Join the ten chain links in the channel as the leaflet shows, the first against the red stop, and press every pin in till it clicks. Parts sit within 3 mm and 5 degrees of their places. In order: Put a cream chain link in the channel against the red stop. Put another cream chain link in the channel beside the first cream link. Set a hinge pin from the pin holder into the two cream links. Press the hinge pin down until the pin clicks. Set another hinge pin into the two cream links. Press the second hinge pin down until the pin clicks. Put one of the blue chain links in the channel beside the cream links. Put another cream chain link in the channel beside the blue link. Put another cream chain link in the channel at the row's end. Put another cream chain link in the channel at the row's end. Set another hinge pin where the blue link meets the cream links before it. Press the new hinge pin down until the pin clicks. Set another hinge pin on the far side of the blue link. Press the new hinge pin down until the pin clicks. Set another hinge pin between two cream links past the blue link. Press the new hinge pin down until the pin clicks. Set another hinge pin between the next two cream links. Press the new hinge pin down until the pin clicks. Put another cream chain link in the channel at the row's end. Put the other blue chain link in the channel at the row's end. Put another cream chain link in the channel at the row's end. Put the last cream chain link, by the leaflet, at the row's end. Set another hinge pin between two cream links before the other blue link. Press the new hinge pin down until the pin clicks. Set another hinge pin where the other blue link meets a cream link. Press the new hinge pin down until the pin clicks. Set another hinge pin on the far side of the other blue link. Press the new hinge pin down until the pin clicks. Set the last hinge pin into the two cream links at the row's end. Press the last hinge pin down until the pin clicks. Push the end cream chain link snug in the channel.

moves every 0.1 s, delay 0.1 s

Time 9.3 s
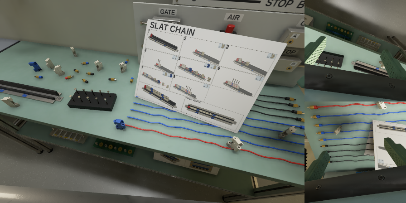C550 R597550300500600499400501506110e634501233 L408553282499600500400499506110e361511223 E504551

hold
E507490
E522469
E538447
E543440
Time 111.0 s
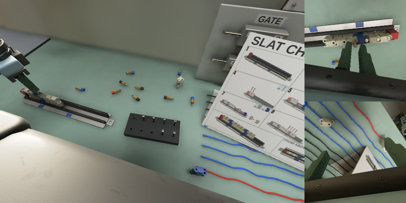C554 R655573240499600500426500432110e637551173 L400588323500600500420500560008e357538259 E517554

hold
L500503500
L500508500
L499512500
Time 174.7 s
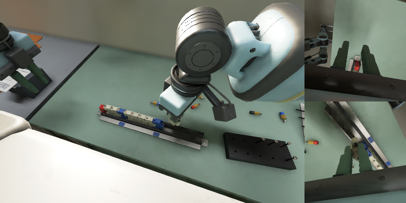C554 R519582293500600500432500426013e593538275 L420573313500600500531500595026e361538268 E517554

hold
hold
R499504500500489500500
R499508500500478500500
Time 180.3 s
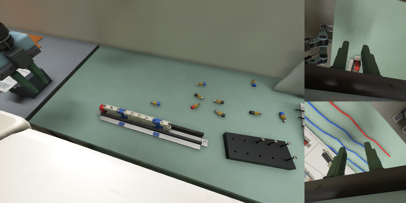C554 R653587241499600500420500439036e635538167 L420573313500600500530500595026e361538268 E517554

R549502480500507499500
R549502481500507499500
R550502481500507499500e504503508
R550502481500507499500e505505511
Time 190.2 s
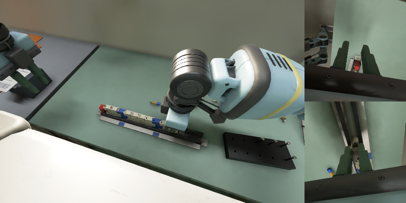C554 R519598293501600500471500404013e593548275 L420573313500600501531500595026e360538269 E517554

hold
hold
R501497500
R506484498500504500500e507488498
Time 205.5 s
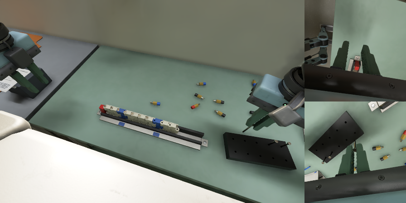C554 R563579286501600500420501560007e627535246 L420573313500600500530500595026e361538268 E517554

R444498510e461494541
R445498510e458495538
R445499510e455496535
R444501510e454496531
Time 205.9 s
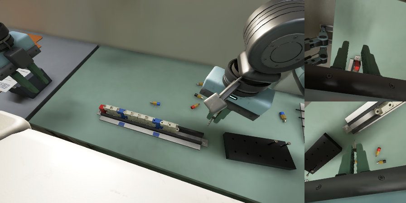C554 R539578291501600500420500560007e610532264 L420573313500600500531500595026e361538268 E517554

R444503511500499501500e450497528
R446505510e452499523
R452505509
R461505508
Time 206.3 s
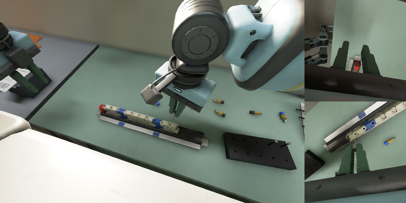C554 R515579295500600500420501560007e589530276 L420573313500600500530500595026e361538268 E517554

R478504505
R493502501
hold
R501500500
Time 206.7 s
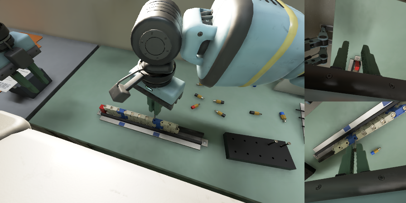C554 R504580297500600500420500560007e579531280 L420573313500600500531500595026e361538268 E517554

R500500500
R499504500
R499509499
R500509500
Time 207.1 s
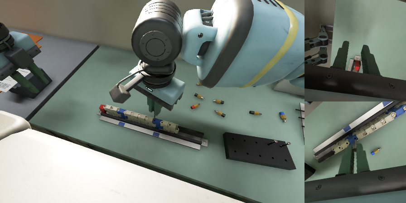C554 R504581297500600500420500560007e579532280 L420573313500600500531500595026e361538268 E517554

R501506501
R501505501
R500505500
hold
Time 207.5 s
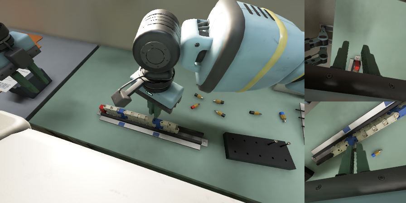C554 R504584297500600500420500560007e579533280 L420573313500600500530500595026e361538268 E517554

hold
hold
R500510500
R500518500
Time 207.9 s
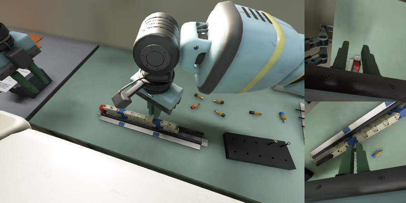C554 R504585297500600500420500560007e579534280 L420573313500600500530500595026e361538268 E517554

R500515500
R500508500499500500510
R500504500499500500509
R500502500500500500500
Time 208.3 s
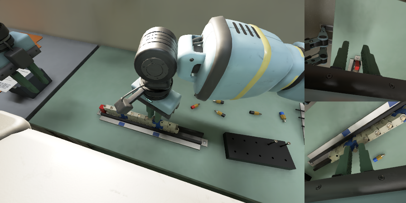C554 R503591297500600499420500560017e579537280 L420573313500600500530500595026e361538268 E517554

hold
R501499500
R501494500
R500489500
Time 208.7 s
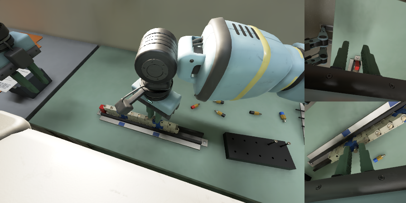C554 R504591297500600500420500560016e579537280 L420573313500600500530500595026e361538268 E517554

R500491500
hold
hold
R500500500500500500484
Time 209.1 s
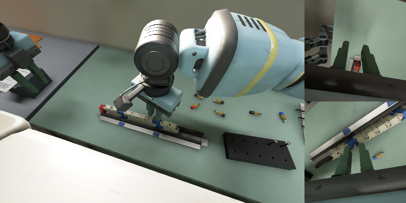C554 R504588297500600500420500560016e579536280 L420573313500600500531500595026e361538268 E517554

hold
hold
hold
hold
R500505500
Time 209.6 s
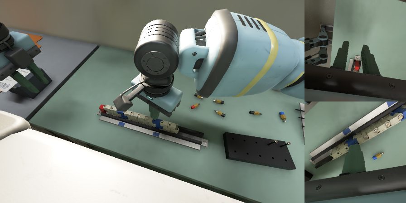C554 R504588297500600500420500560000e579536280 L420573313500600500531500595026e361538268 E517554

R500510500
R500513500
R501516500
R501518500e501506500
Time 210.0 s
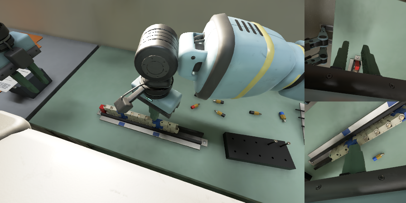C554 R504590297500600500420500560000e579537280 L420573313500600501530500595026e361538269 E517554

R500517500
R500512500
hold
hold
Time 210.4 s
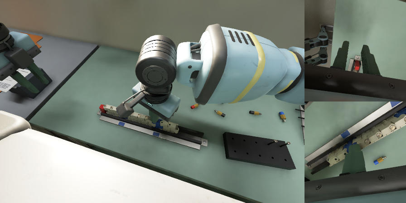C554 R504594297500600500420500560000e579538281 L420573313500600501530500595026e361538269 E517554

R501495500
R504484499
R518481497
R536487493500500500522
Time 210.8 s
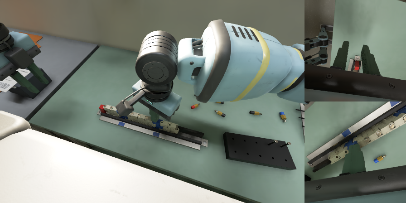C554 R504591297500600500420500560000e580537280 L420573313500600500530500595026e361538268 E517554

R548494491
R552498491e547497478
R553501491
R554501490
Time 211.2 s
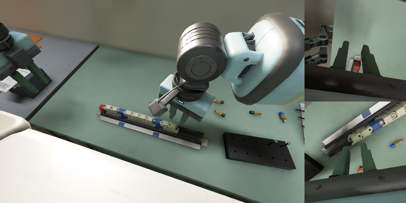C554 R523587294500600500420500560022e597535273 L420573313500600500531500595026e360538268 E517554

R554501490
R554501490
R553502490500501499500
R553502490e534500459
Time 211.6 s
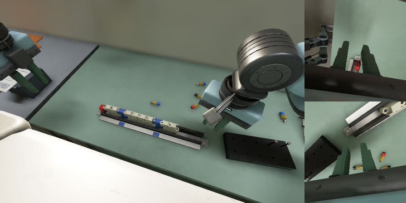C554 R546587289499600500420500560022e617537258 L420573313500600500530500595026e360538268 E517554

R554502490e533501455
R554502491e529502454
R554503490e525503453
R553503491e520502455
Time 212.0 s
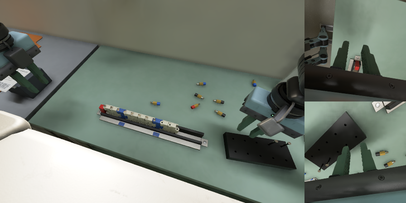C554 R570588285500600500420500560022e632538239 L420573313500600500531500595026e361538268 E517554

R546504491
R538504493
R522502496
R507501499
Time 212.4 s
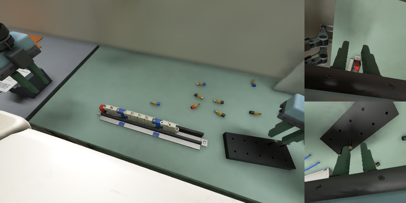C554 R590590282500600500420500560022e639539222 L420573313500600500531500595026e360538268 E517554

hold
hold
R500511500
R500521501501500500500
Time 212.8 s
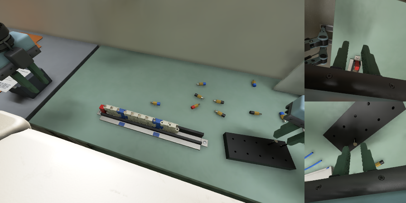C554 R592590281500600499420500560022e639539221 L420573313500600500530500595026e361538268 E517554

R500517501
R500507500
R500502500
hold
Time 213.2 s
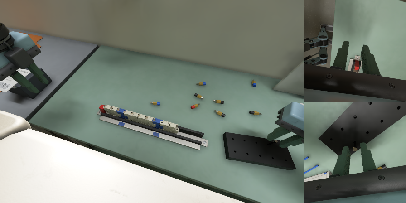C554 R592596281500600500420500560022e639542220 L420573313500600500530500595026e361538268 E517554

hold
R500500500500500500478
hold
hold
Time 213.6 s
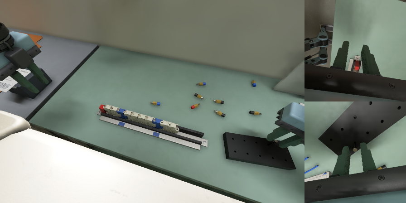C554 R592597281500600500420500560018e639542220 L420573313500600500531500595026e361538268 E517554

hold
R500497500
R500484500
R499470500
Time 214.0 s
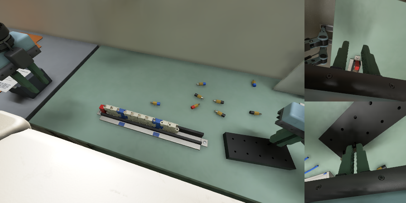C554 R592596281500600500420500560007e639542220 L420573313500600500531500595026e361538268 E517554

R499465500
R500468500e499484502
R500481500e499490502
R500493500
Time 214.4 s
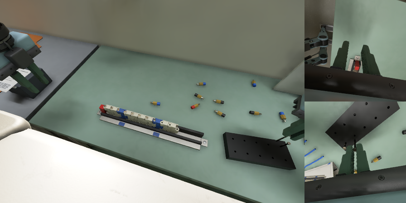C554 R592583281500600500420500560007e639537221 L420573313500600500530500595026e361538268 E517554

R500500499
hold
R497500500
R482498503
